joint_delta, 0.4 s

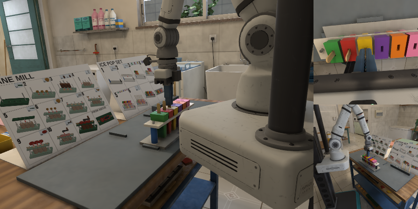R joints -10 23 138 -1 20 -17, 403 62 954, 0 -1 -100, 47 -88 0, 2. Torso joints 589. Base. Camera -287 516 1171, 83 -49 -26, -52 -86 -5

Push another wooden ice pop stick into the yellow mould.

R500501500500499500515 B500500500
